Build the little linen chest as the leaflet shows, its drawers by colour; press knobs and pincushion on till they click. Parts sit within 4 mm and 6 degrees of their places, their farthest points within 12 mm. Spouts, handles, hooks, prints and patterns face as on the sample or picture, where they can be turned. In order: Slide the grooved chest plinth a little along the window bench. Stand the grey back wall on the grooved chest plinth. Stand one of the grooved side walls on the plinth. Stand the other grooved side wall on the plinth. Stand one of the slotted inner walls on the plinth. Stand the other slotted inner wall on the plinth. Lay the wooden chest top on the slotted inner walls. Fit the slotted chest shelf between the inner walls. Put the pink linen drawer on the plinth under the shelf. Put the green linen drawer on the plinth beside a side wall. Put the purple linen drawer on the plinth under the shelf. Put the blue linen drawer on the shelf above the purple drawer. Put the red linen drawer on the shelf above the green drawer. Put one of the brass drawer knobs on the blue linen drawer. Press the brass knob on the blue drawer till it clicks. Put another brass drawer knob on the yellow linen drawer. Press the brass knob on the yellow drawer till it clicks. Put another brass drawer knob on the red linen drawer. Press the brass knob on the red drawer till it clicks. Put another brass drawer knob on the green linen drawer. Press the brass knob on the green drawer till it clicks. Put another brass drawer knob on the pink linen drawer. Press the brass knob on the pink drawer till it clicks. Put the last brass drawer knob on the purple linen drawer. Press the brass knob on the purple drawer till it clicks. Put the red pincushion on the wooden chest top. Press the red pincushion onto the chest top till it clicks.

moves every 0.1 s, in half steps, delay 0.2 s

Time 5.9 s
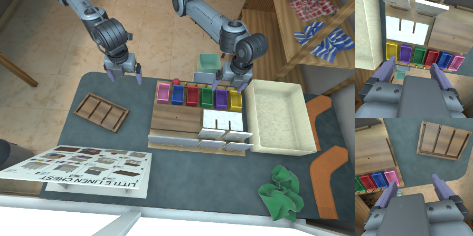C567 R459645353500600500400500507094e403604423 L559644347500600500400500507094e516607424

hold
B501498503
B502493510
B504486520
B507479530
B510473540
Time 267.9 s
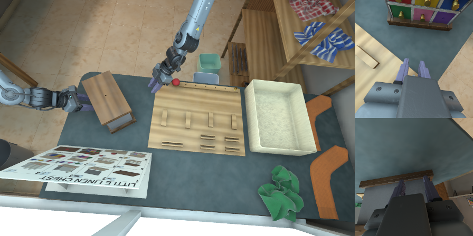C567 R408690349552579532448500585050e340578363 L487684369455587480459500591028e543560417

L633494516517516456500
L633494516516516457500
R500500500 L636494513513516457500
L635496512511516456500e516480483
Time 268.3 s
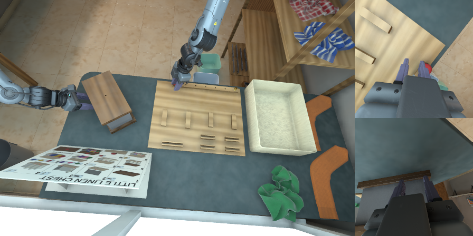C567 R407690349552579532448500585050e340578364 L516682372485599495471500596028e551552415

L635498512511516453500e512486481
L635498509509516453500e508492486
L635498512509514453500
L635498512507514455500
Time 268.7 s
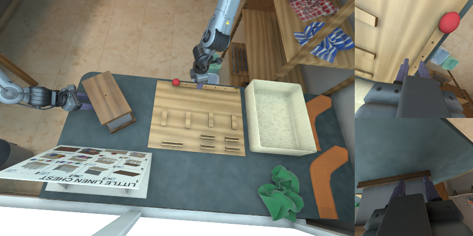C567 R407690349552579532448500585050e340578364 L551681375524597503484501599028e554549412

L633500507504516455500
L632502506504516455500
L622504508503512462500
L609508507501510470500
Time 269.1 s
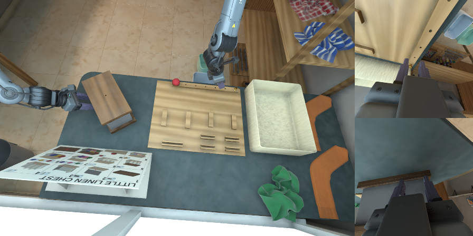C567 R407690350552579532448500585050e340578364 L577681377552585503494499600028e553550409

L578514505499506483500
L542520502498502493500
L516514498
L503506500
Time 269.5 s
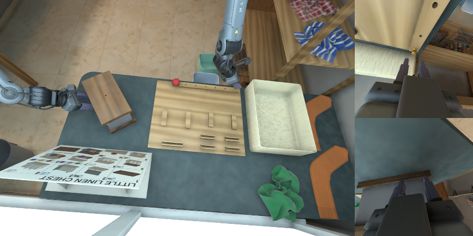C567 R407690350552579532448500585050e340578364 L595684378564577501499500600028e549556405

hold
hold
hold
hold
L501514499
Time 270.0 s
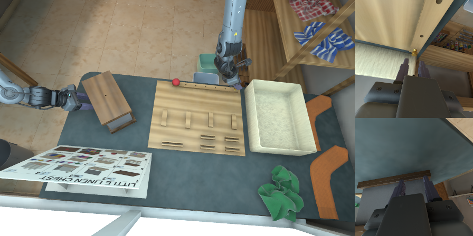C567 R407690350552579532448500585050e340578364 L595684378564577501499500600028e548556405

L501526499
L497530497
L500526497
L501516499
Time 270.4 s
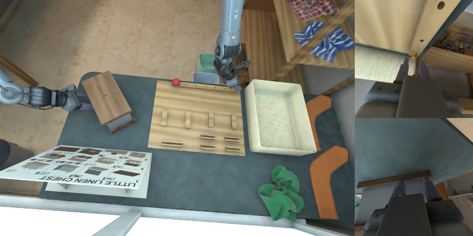C567 R407690350552579532448500585050e340578364 L595688378564577501499500600028e543561402

hold
hold
hold
L499500499500500500472
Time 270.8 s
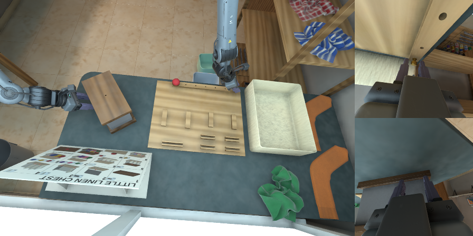C567 R407690350552579532448500585050e340578364 L595691378564577501499500600028e540563401

hold
hold
hold
hold
hold
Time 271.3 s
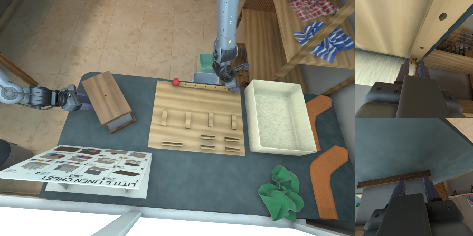C567 R407690350552579532448500585050e340578364 L595691378564577501499500600015e540563401

L501496501
R504500504 L501484501
R509498505 L497470500
R512498508 L473462499500498506500e549452521
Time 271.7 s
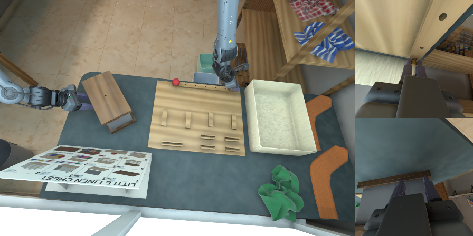C567 R407690350552579532448500585050e340578364 L595689378564577501499500600014e542561402

R509498505 L443464502499496516500e549448527
L410474503498490531500e541452533
L384486503496484545500e532460533
L370494501494482553500
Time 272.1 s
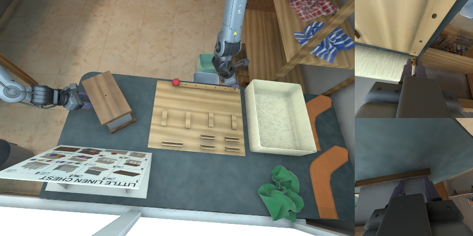C567 R410689351552579532448500585050e341578365 L586682378558582502496500600014e552551408

L367498501495482555500
L367500501493480557500
R500500500 L367500501490480557500
L368498500486480556500
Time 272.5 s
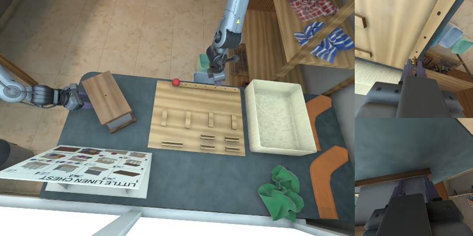C567 R409689351552579532448500585050e341578365 L555681379517599503481500598014e556546414

L367498498483480556500
L365500497483482556500
L368498497482482554500
L370498495478480553500e479524519
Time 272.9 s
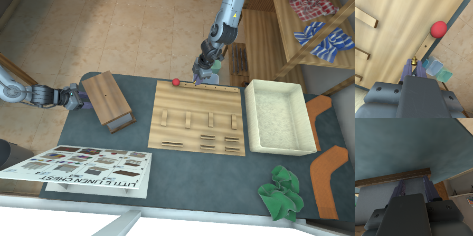C567 R409689351552579532448500585050e341578365 L526680378477597491467501594014e555547420

L368498494476480552500
L368498494475482550500
L370498495476482546500
L374500497483486533500
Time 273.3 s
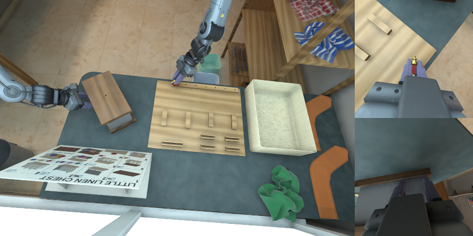C567 R409689351552579532448500585050e341578365 L501679377448581473455501589014e548554424

L375504498489492520500
L377508497
L380514497
L384516492
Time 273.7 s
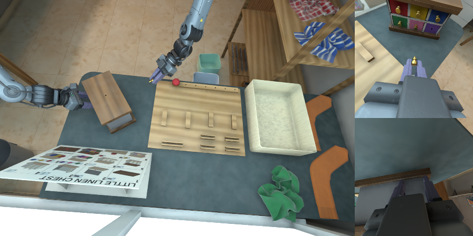C567 R409689351552579532447500585050e341578365 L470680376435564460447500585014e536565427

L389518489500500500500
L413516484
L439514483
L463510484
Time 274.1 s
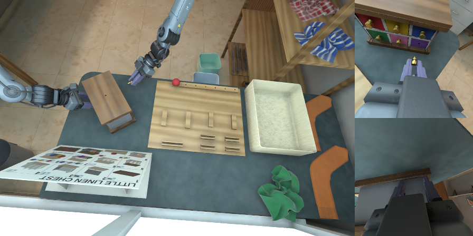C567 R409689351552579532448500585050e341578365 L446684374435564459447500585014e523573425

L477506487
L488502492
L496502496
hold
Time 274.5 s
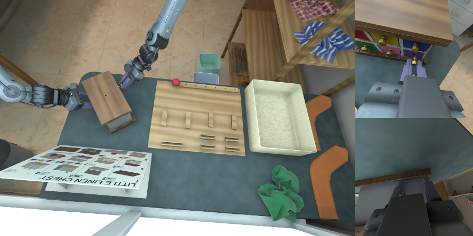C567 R409689351552579532448500585050e341578365 L440685371435564459447500585014e519576423

L500500500
hold
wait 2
L500510497
L500520494
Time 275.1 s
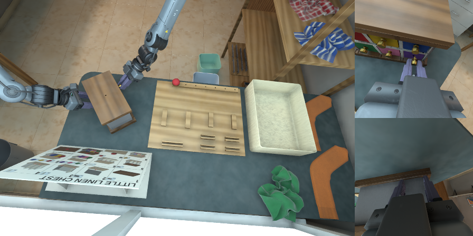C567 R409689351552579532448500585050e341578365 L440686371435564460447500585014e518576422

L496518493
L494512495
L494506497
L494502497
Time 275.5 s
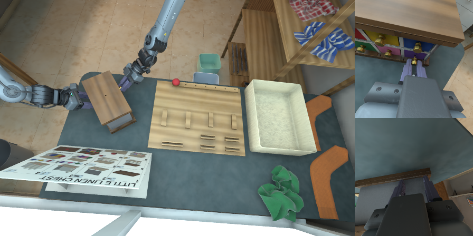C567 R409689351552579532448500585050e341578365 L439689369435564460447500585014e515578420

L493500496
L494500495
L493500493
L491500495
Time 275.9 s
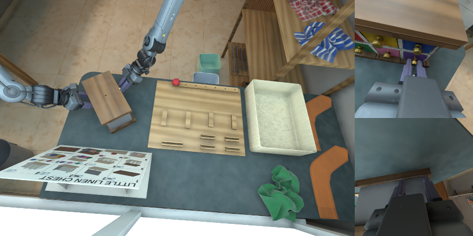C567 R409689351552579532448500585050e341578365 L438690369435564460447500585014e514578420

hold
L496498499
hold
hold
L499500499
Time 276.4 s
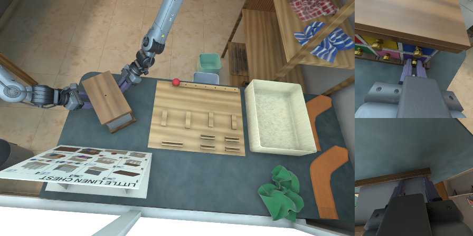C567 R409689351552579532448500585050e341578365 L437690368435564460447500585014e513578419

L500500500
hold
hold
L500498500500500500514
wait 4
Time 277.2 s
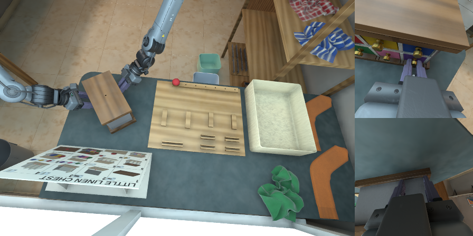C567 R409689351552579532448500585050e341578365 L437689368435564460447500585025e514578419

hold
L504502504
L513502510
L522500515e517494502
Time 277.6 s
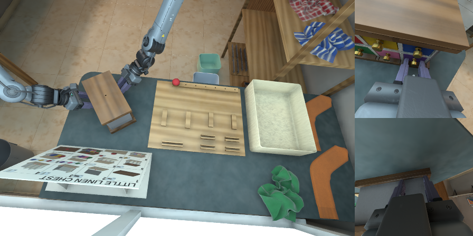C567 R409689351552579532448500585050e341578365 L438690368435564460447500585028e514578419

L523500516
L512500517
L496500521
L486500517
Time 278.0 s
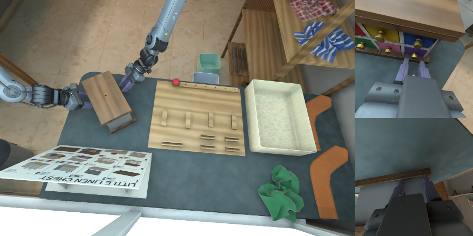C567 R410689351552579532448500585050e341578365 L442689372435564460447500585028e517577421

R501500501 L483500509
R506500503 L483500501
R510498507501500499500 L483498495499500501500
R514498511501498496500 L484496491499502501500
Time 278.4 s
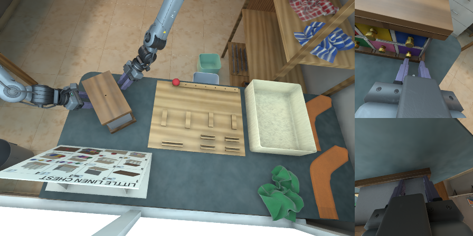C567 R410689351552579532448500585050e341578365 L438689374435564459447500585028e515577422

R523498516503498494500 L480492486499502504500
R532496522504496493500 L473490482497502506500
R542494531505496491500 L460486479496504507500
R549494538505496489500 L453484475495504509500
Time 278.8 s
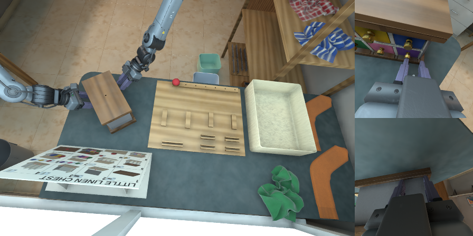C567 R410689351553579533447500585050e341578365 L438690374435564460448500585028e515578422

R555492541507494487500 L448480470493504510500
R558492544 L445480468
R558492544507494487500 L447482466495506511500
L445482468
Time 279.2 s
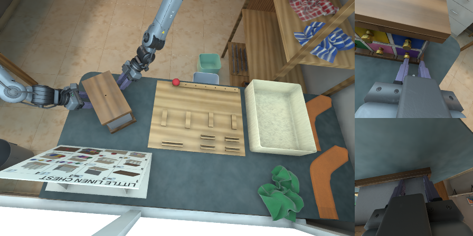C567 R410689351553579532448500585050e341578365 L437689374435564460448500585028e515577422

L445482468493506510500
hold
R549494538505494489500 L452486472495504509500
R536496526504496493500 L467490480496504507500
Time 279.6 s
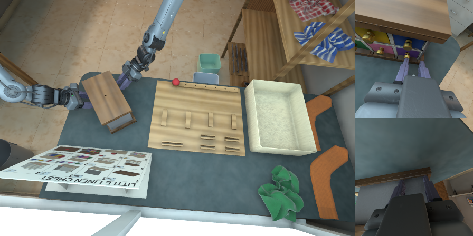C567 R410689351553579532448500585050e341578365 L437689374435564460448500585028e515577422

R522500515504498496500 L480494489499504504500
R509502505501500496500 L493498496499502501500
R496500496500500497500 L503500500499502501500
R484498491 L509502508
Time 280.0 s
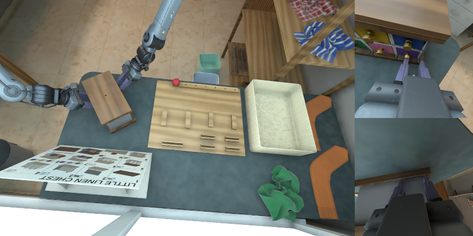C567 R410689351553579532448500585050e341578365 L438689374435564460447500585028e515577422

R475496482 L516502509500502500500
R475494482 L516500509
R483494489 L512500508
R491496495
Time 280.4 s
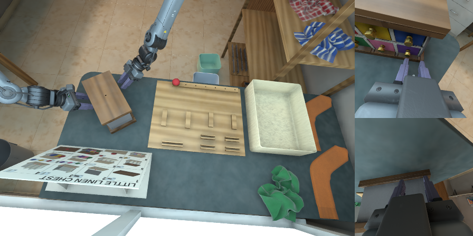C567 R405688348553578532448501585050e339577364 L440689376434564460448499585028e516577423

hold
hold
hold
R485492508e482492502 L520496502501502499528
R465482517 L543494504504504493500
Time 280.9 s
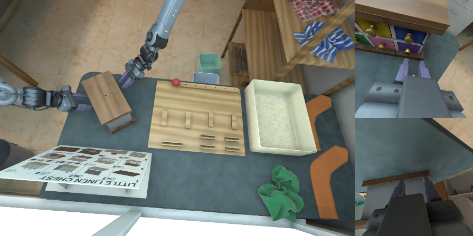C567 R404688348553578532448501585050e338577364 L441689376434564460448499585028e517577423

R443466529 L571492509509512481500
R426454538 L590488513515520470500
R419454539 L607484515517526461500e584452478
R428464536 L612482518517530458500
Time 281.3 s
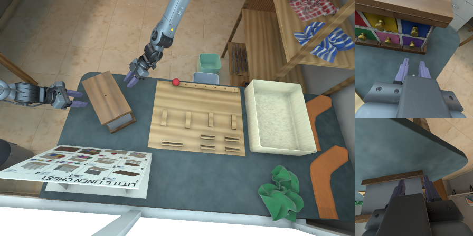C567 R395682352553579532448500585050e326570369 L452688377439572468454500589043e529571423

R450488524 L618482515516530457500
R472508515 L618484515514528456500
R489512506 L619484513511530453500
L618484512509530453500
